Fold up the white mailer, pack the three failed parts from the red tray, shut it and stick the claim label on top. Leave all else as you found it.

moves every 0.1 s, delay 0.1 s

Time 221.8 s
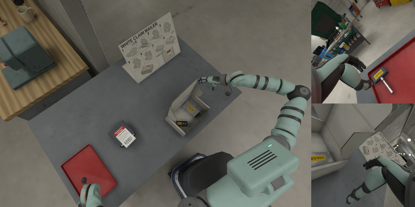C569 R583741370485599507411484542080t513489603i518589604m504590605e679692333 L415754207500600500566500575036t513485604i517436605m504437605e476679173

hold
L500512499500501500500
L500525498
L500526499
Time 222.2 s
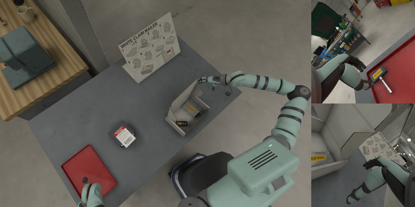C569 R583741370485599507411484542080t513489603i518589604m504590605e679692333 L415758207500600499566500575036t513485604i517436605m504437605e475680173

L501522500
L502516499
L501509499
L501505500
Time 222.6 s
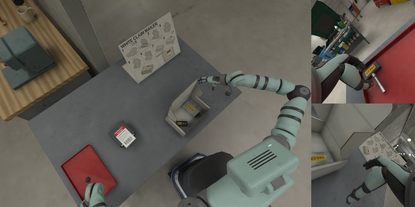C569 R583741370485599507411484542080t513489603i518589604m504590605e679692333 L415767207500600499567500575036t513485604i517436605m504437605e473685175

L501502499
hold
hold
L501500500501500500500t500497500i500502500m500502500
Lt500495500i500504500m500504500
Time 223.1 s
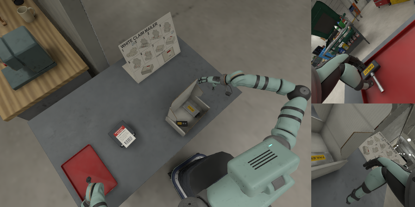C569 R583741370485599507411484542080t513489603i518589604m504590605e679692333 L415768207500600499567501575036t513485604i517436605m504437605e472686175

Li500504500
Lt500496500i500504500m500504500
Li500504500m500504500
Lt500497500i500504500m500504500
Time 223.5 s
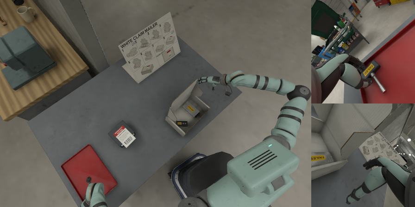C569 R583741370485599507411484542080t513489603i518589604m504590605e679692333 L415769207500600500567500575026t513480604i517441605m504442605e472686175

Li500504500m500504500
Lt499500500i501500500m500499500
Lt501487497i500508498m500503499
Lt502473490i499516494m500508496
L501497499t504466484i499522491m500512495
